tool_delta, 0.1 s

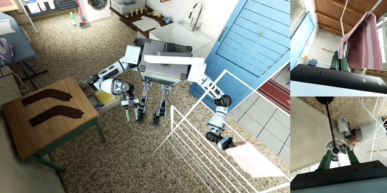R 3 838 426, 22 43 -87, 97 0 25, 44. L 732 918 277, 44 -66 -61, -83 -5 -55, 4. Base. Camera 1806, 8 81 59, 100 -10 0

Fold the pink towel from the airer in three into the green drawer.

R500500500 L505478500506492488499 B500500500
